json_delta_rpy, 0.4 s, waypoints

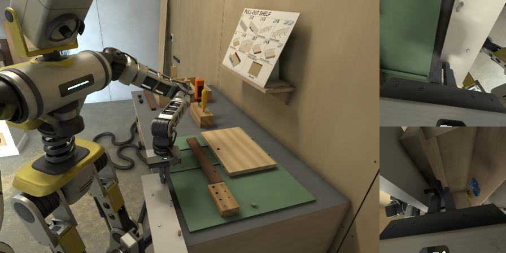R 353 -26 791, 36 93 0, 0 0 -100, 11. L 300 118 861, 0 0 -100, -77 -63 0, 6. Base. Camera 615 -460 1431, -32 82 -48, 93 37 2

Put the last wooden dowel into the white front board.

{"right": {"position": {"x": 0.2, "y": 0.0, "z": 1.1}, "rotation": {"roll": 0.1, "pitch": -0.1, "yaw": 0.0}, "grip": 0.00}, "left": {"position": {"x": -0.3, "y": 0.9, "z": -11.5}, "rotation": {"roll": 0.1, "pitch": -0.1, "yaw": 0.0}, "grip": 0.00}}
